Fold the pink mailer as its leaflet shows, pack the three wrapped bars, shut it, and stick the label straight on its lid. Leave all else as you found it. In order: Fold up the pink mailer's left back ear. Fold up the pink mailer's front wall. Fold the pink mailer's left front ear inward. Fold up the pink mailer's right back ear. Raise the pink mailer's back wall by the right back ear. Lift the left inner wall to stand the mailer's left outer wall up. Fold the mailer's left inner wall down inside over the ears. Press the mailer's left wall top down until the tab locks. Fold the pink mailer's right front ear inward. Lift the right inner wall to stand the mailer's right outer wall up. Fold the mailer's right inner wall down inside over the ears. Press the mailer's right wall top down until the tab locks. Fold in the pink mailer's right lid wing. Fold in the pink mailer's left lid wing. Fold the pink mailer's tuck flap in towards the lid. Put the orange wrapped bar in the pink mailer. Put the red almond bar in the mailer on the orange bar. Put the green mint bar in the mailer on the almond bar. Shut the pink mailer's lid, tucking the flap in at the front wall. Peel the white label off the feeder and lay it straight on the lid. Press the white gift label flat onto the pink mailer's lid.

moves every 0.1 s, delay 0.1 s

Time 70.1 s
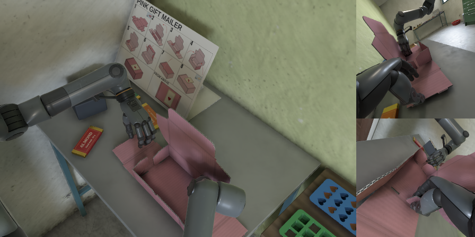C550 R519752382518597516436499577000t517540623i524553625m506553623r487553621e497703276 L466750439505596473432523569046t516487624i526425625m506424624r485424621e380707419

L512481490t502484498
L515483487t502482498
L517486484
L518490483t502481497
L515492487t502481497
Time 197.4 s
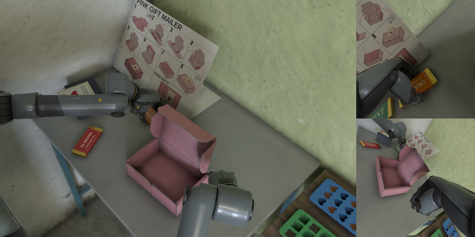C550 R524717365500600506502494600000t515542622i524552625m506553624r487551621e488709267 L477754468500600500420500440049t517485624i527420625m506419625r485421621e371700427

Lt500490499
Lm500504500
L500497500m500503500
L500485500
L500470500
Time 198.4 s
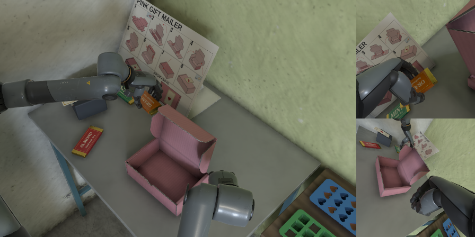C550 R524717365499600506502494600000t515542622i524552625m506553624r487551621e488709267 L472729460500600500422500438048t517485624i527421625m506420625r485422621e364695430

L465496448499493500500e467507491
L464502445499493501500e469509487
L469502444499493501500e477511486
L486502442500494501500e497515488
L506503441500495501500e521519490
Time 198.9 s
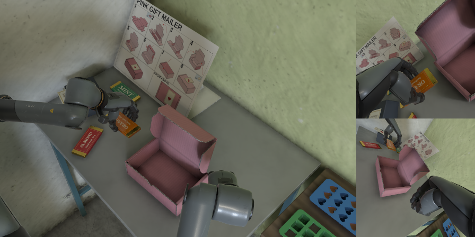C550 R524717365499600506502494600000t515542622i524552625m506553624r487551621e488709267 L456728432500600500430500428048t517485624i527421625m506420625r485422621e351700424

L527502445e542519492
L541502450e555517491
L547503454500500499500e558513488
L548507459501500498500e555509486
L548518472e547505485
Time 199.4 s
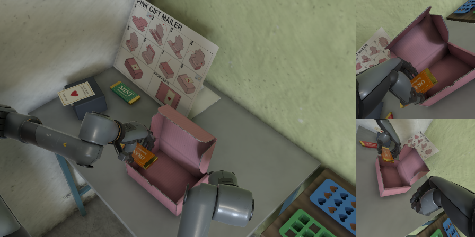C550 R524717365500600506502494600000t515542622i524552625m506553624r487551621e488708267 L477730406501600501432501427048t517485624i527421625m506420625r485422621e378708419

L546532486e537503485
L535547500499501500500e520503488
L521552507498501501500e507505491
L508537507e501504495
L501517504
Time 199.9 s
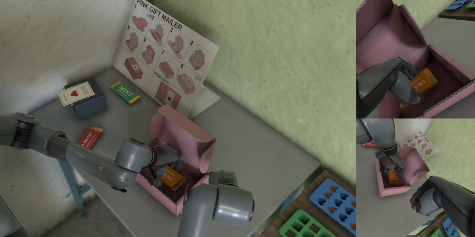C550 R525717365499600506502494600000t515542622i524552625m506553624r487551621e488708267 L493750404499600500432499427048t517485624i527421625m506420625r485422621e389709413

L499505502t502489498
hold
hold
hold
hold
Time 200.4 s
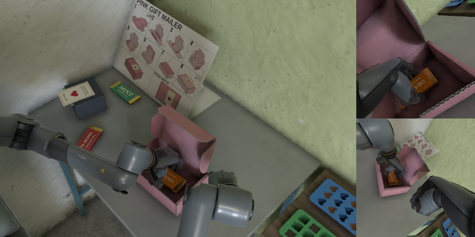C550 R524717365499600506502494600000t515542622i524552625m506553624r487551621e488709267 L493752404500600500431500427048t517485623i527420625m506420625r485422621e389710413

hold
Ri500499500 L499499501
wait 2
Ri500499499
L500501500
L500503500
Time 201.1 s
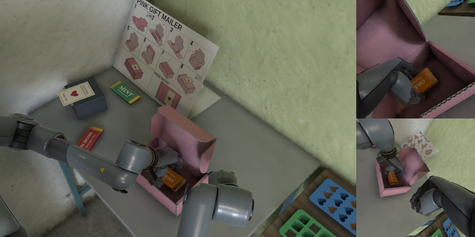C550 R524717365499600506502494600000t515542622i524552625m506553624r487551621e488709267 L493752405500600500432500427048t517485623i527420625m506420625r485422621e388710413

L500505499
L500506500
L500505500t500489499r500501501
L499505500
L500500500
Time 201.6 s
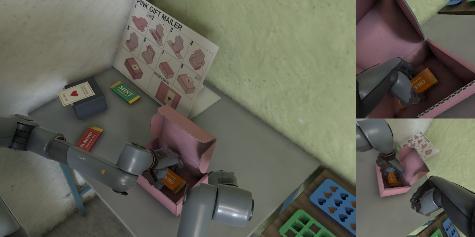C550 R524717365500600507502494600000t515542622i524552625m506553624r487551621e488708267 L493754405501600500431500427048t517485623i527421625m506421624r485422621e388710412

hold
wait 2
L499500500
hold
Lt500495500i500503500m500501500r500501500
Lt501500500i500501500m500501500r500501500
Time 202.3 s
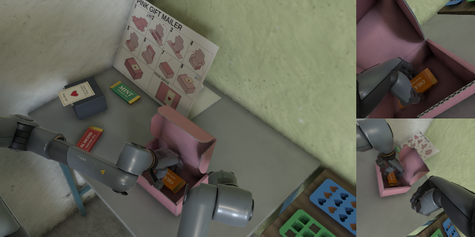C550 R524717365499600506502494600000t515542622i524552625m506553624r487551621e488709267 L493754404500600500431500427049t517486624i527420625m506421624r485422622e388710412

Lt500501500i500499500m500499500r500499500
Lt500501500i500498500m500498500r500498500
Lt500502500i500497500m500497500r500497500
Rt501502500 Lt500502500i500497500m500496500r500496500
Lt500503500i500496500m500496500r500496500
Lm500496500
Li500499500r500499500
hold
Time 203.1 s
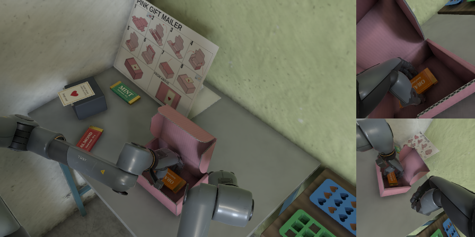C550 R524717365499600506502494600000t515542622i524552625m506554624r487551621e488709267 L493754404500600500431500427058t517490624i527415625m506415624r484416622e388710412

Li500501500
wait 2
Le499505493
Le497514481
L500500499t500501500m500501500r500499500e496520472
Le497520468
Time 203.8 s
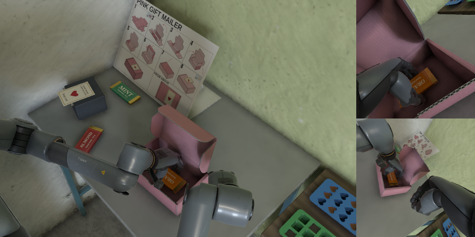C550 R524717365500600506502494600000t515542622i524552625m506554624r487551621e488708267 L493754405500600500431500427058t517490624i527416625m506414624r484416622e388713409

Lm500502500e498517469
hold
hold
hold
L498488498
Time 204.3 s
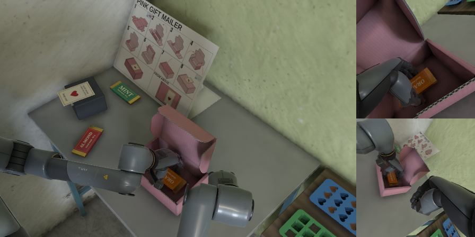C550 R524717365499600506502494600000t515542622i524552625m506554624r487551621e488709267 L493754405500600500432500427058t517491624i527416625m506416624r484416622e387720398

L495475496
L490460494502499498500
Ri500498500 L483453494504499497500
L470457500502500499500
L458468508499503502500
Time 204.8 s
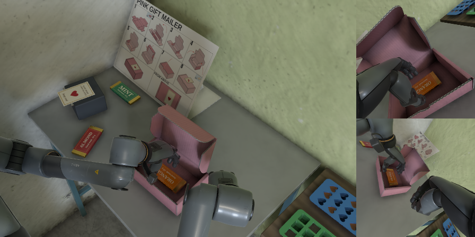C550 R524717365499600506502494600000t515542622i524552625m506554624r487551621e488709267 L487736402503600503432504427058t517491624i527416625m506416624r484416622e384720399

Ri500498499 L453481518497512503500
L453490527497521503500
L454495531499526502500
L455496532500528501500
L456497531500528500500
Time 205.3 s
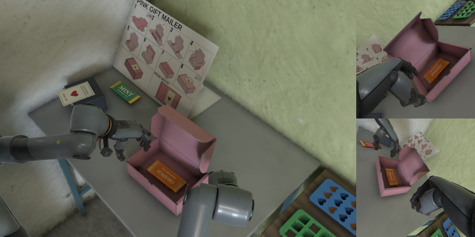C550 R524717365499600506502494600000t515542623i524552625m506554624r487551621e488709267 L462728414500600500412500452058t517491624i527416625m506416624r484416622e356717406

L456497531499528500500
L456497531499529500500
L457496531500529500500
L457496531500528500500
L458499530499527500500
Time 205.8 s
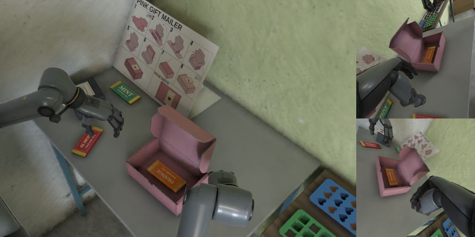C550 R524717365499600507502493600000t515542623i524552625m506554624r487551621e488709267 L441727429500600500400500498058t517491624i527416625m506416624r484416622e334706410

L463509527499525500500
L470519522500520501500
L483518512500512501500
L494511504
hold
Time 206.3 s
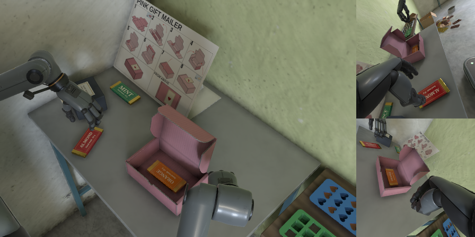C550 R524717365499600506502494600000t515542623i524552625m506554624r487551621e488709267 L424732441501600500407500537058t517491624i527416625m506416624r484416622e326698411

hold
hold
hold
L501513498t500504500i500496500m500495500r500496499
L501526496
